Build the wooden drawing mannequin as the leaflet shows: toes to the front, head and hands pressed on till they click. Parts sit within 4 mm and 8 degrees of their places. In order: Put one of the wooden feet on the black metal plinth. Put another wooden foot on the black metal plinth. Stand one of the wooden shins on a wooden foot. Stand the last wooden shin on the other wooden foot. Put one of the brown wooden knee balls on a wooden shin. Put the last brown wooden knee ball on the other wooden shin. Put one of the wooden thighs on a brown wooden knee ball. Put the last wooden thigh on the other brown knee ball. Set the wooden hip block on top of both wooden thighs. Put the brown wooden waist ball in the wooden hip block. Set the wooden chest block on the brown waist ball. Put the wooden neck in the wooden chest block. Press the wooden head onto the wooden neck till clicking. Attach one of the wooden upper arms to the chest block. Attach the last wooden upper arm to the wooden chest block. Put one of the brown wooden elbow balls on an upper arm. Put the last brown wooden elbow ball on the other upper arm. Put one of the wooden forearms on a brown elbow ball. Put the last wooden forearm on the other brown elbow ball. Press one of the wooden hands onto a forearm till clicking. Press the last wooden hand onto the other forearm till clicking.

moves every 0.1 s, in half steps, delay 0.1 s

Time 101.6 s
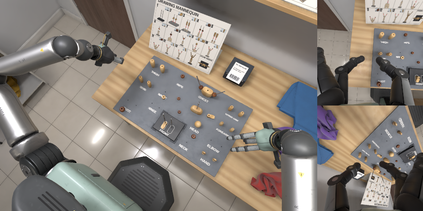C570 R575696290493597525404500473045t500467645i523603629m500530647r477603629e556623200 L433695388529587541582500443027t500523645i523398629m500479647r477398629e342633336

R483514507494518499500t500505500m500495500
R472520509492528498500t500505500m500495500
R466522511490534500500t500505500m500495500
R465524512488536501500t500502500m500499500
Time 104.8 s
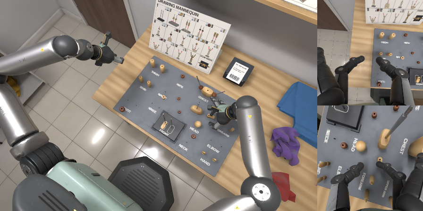C570 R544740320463592509526500597029t500476645i523603629m500522647r477603629e555652241 L433695389529587541582500443027t500523645i523398629m500479647r477398629e342633336

R502524520505536511500
R500522522505538511500
R500522522507536510500
R501518516507530507500
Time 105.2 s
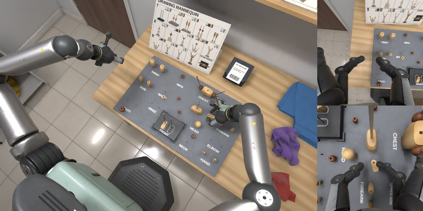C570 R544746327460588525554501584029t500476645i523602629m500522647r477603629e558663236 L433695389529587541582500443027t500523645i523398629m500479647r477398629e342633336

R501514512505522504500
R499506506502512503500
hold
hold
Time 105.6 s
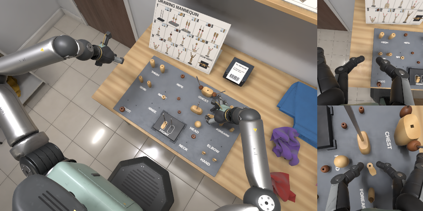C570 R544748329461587531563501578029t500476645i523602629m500522647r477603629e560666233 L433695389529587541582500443027t500523645i523398629m500479647r477398629e342633336

hold
hold
R499500496
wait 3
R501500497502500499500
